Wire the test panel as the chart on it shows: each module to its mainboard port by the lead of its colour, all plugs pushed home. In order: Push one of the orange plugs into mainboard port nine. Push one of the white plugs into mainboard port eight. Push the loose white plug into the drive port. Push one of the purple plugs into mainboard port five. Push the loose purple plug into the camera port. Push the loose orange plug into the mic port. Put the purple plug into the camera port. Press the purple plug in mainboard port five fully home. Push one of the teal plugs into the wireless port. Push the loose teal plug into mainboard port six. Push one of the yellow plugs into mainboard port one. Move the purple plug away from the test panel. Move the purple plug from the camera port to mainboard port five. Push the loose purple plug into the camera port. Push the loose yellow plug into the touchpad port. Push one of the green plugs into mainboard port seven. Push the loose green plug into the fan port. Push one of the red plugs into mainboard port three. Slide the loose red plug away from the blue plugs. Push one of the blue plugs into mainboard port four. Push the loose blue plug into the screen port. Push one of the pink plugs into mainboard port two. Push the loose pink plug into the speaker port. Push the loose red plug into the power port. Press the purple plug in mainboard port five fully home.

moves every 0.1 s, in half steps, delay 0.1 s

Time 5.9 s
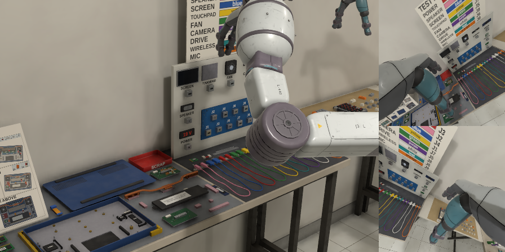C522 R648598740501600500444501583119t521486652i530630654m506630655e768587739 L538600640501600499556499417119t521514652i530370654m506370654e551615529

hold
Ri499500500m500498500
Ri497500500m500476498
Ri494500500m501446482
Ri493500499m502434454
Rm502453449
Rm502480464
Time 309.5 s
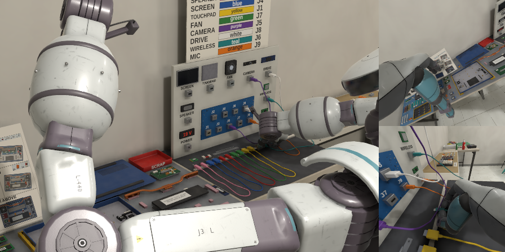C522 R578719741468582548583499556001t524542633i527571635m509555582e667641647 L439600524501600499563499422119t521514652i530370654m506370654e462615414

Ri499505500m500499510
Rm500500507
R498500501498498501500m500501504
R498500501497492502500
R498500501497486502500i500499500
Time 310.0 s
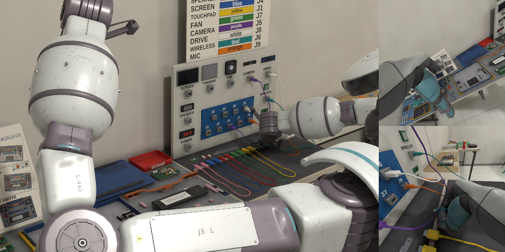C522 R578720741468582547582500557004t524541633i526576635m509554592e667641647 L439600525501600499563499422119t521514652i530370654m506370654e462615414

R497502499496482505500
R497502499496482505500
R500500500497488502500
hold
hold
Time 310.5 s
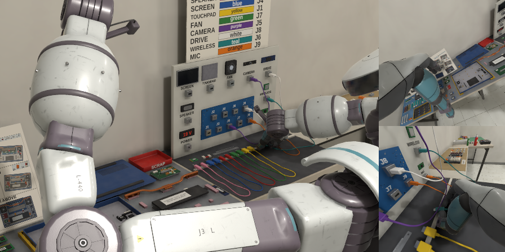C522 R577720741460583540574504567004t524541633i527575635m509554593e673641646 L440600524501600499563499422119t521514652i530370654m506370654e462615414

hold
hold
R498500501i500501500
R498498501500498500500e498492501
R497498502503490498500
R495498503505482497500
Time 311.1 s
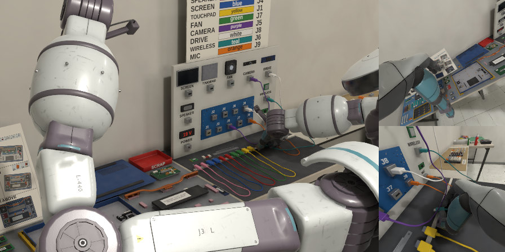C522 R577719741460582539573503568004t524541633i527576635m509554593e673640646 L439600525501600499563499422119t521514652i530370654m506370654e462615414

R497502502503488498500
R498500501503496501500
R500500500
Rt500502500i500499500
Rt500505500i501495500
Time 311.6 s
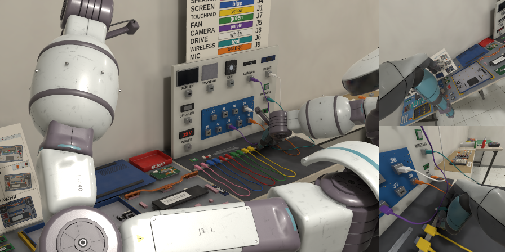C522 R576719741458582539568501573004t524541633i527576635m509554593e674640646 L439600524501600499563499422119t521514652i530370654m506370654e462615414

hold
Rt500500501i500498500
Rt500501499i500498499m500500499
Rt500504498i500496498m500500497
Rt501506497i501494497m500499496
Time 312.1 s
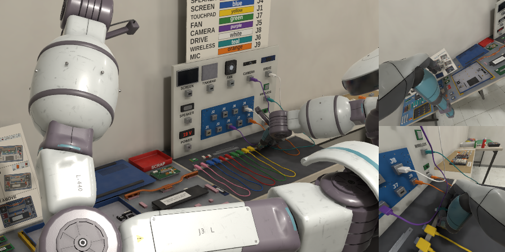C522 R576719741458582539568501573001t524543634i527573636m509554593e674640646 L439600524501600499563499422119t521514652i530370654m506370654e462615414

R502500499500508500500m500500496
R502500496500518500500m500500496
R501500497500520500500m500500496
R501500497499520498500i501495498
R501500497t500504499i501497499m500499500
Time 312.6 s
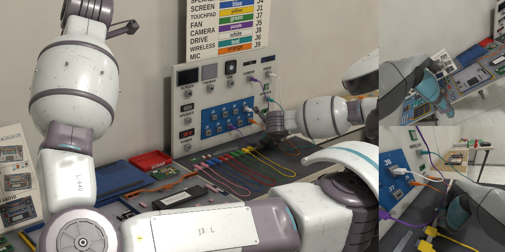C522 R577719741462582543576501565000t525544633i527572635m509554586e670641646 L439600524501600499563499422119t521514652i530370654m506370654e462615414

R499502498t500501500i500500499m500500505
R500504500500496500500t500498500i500502500m500501507e503494501
R500506500500490500500t500498500m500501506
R502504499500492500500i500501500
Ri499501500
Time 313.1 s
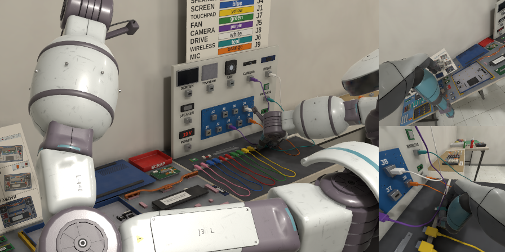C522 R577720741462582543576501565002t524542633i527574635m509554592e671640646 L439600524501600499563499422119t521514652i530370654m506370654e462615414

hold
hold
R500502500
Rt500502500i500499500
Rt500505500i501495500
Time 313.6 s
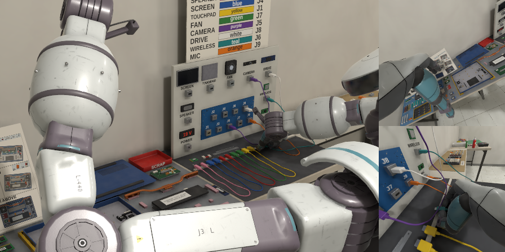C522 R577720741462582543576501566003t524542633i527575635m509554593e671641646 L439600524501600499563499422119t521514652i530370654m506370654e462615414

hold
Rt500501499i500499499
Rt501507497i501494497m500500497
R500502500t502512494i502489494m500499496
Rt501513494i502488494
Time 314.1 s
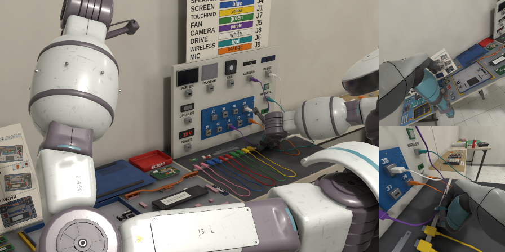C522 R577720741462582543576501566000t524544633i527573635m509554592e671641646 L439600524501600499563499422119t521514652i530370654m506370654e462615414

Rt501512494m500500496
Ri502489495m500500496
Rm500500496
Rm500500496
hold
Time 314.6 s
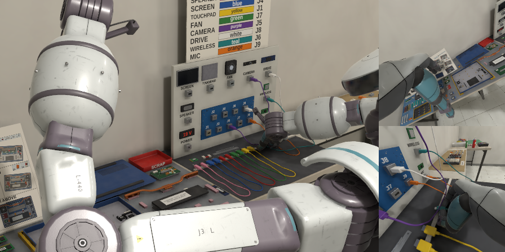C522 R577720740462582543576501566000t524545633i527572635m509553585e671641646 L439600524501600499563499422119t521514652i530370654m506370654e462615414

Rm500500496
hold
R500498500
R500494500m500501498
R502492499
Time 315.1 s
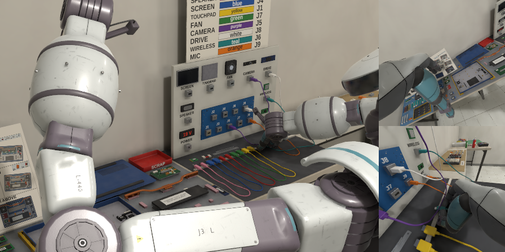C522 R577720740462582543576501566000t524545633i527572635m509554580e672640646 L439600525501600499563499422119t521514652i530370654m506370654e462615414

R504490495
R512492481m500501499
R519496465
R527498451e538494493
R531496444500502500500e544488492
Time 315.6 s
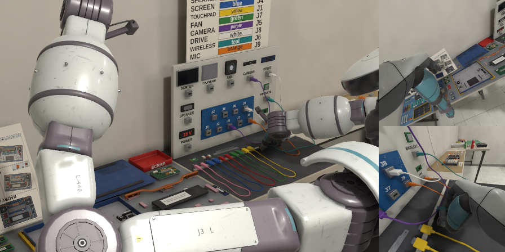C522 R579718736462582543576501566000t524545633i527572635m509555578e676640646 L439600525501600499563499422119t521514652i530370654m506370654e462615414

R533490438e548488490
R531484432499502498500e553490487
R528468431e548484487
R522454433497502499500e542480488
R503432451498504501500e526474493
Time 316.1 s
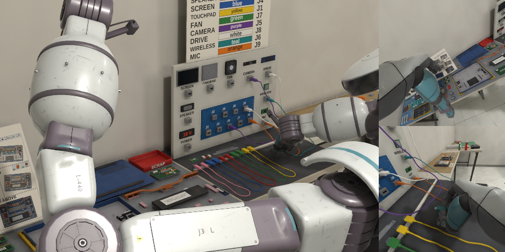C522 R588714719463582544577500564000t524545633i527572635m509555578e690636642 L439600525501600499563499422119t521514652i530370654m506370654e462615414

R483418475e501472502
R461420509499502498500
R446432538499502498500
R436450557499504498500
R436466564e424486521
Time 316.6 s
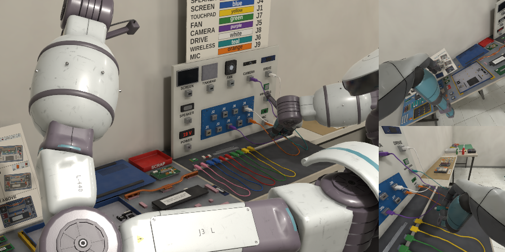C522 R582694716464582545578501562000t524545633i527572635m509555578e688630644 L440600524501600499563499423119t521514652i530370654m506370654e462615414

R438480568500502500500e420490518
R439486570e418498515
R444498566500502500500e420502511
R449504562502504499500e423506507
R453506557e426508505
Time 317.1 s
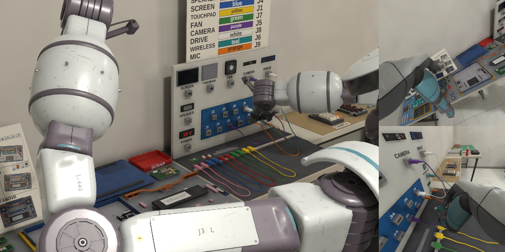C522 R566689734466583544580501560000t524545633i527572635m509555578e666629648 L439600524501600499563499423119t521514652i530370654m506370654e462615414

R457506552503502501500e431508502
R464504545e442506500
R471502536
R485502521
R495500508
